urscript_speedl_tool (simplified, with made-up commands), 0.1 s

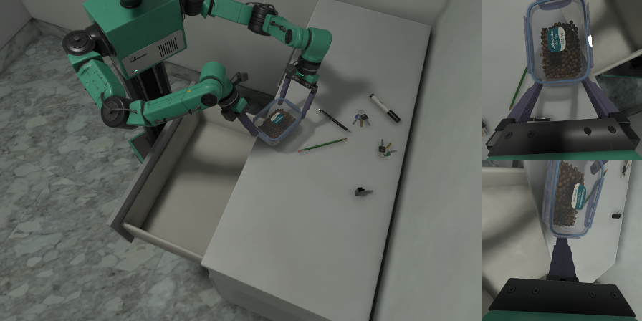R 44 887 549, 50 84 -21, 66 -53 -54, 0. L 171 906 652, -22 91 -36, -72 10 69, 80. Camera 1208, 0 89 45, 100 0 0

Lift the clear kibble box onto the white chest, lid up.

right: speedl(in_tool([0.067, 0.066, 0.079, 0.00, 0.00, 0.00]), a=5)
right: rq_move(255)
left: speedl(in_tool([-0.088, -0.079, -0.011, 0.00, 0.00, 0.00]), a=5)
left: rq_move(0)
